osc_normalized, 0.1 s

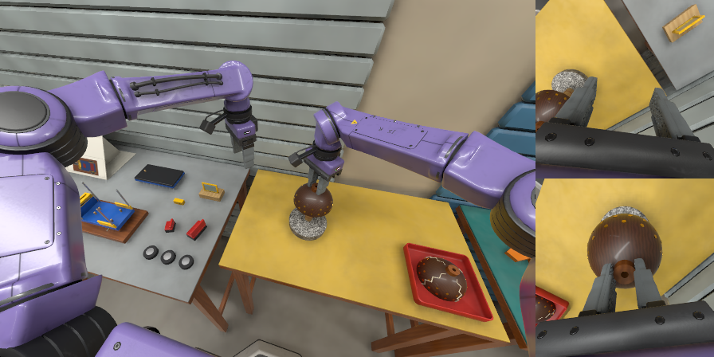R 562 -5 1011, 0 0 -100, 65 76 0, 27. L 563 222 1075, 0 0 -100, 71 71 0, 70. Base. Head 16 46. Camera 128 22 1466, 67 19 -72, 27 -96 0

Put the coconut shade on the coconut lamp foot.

[0.000, 0.000, -0.027, 0.000, 0.000, 0.000, 0.64, 0.000, 0.000, 0.000, 0.000, 0.000, 0.000, -0.49, 0.000, 0.000, 0.000, 0.000, 0.000]
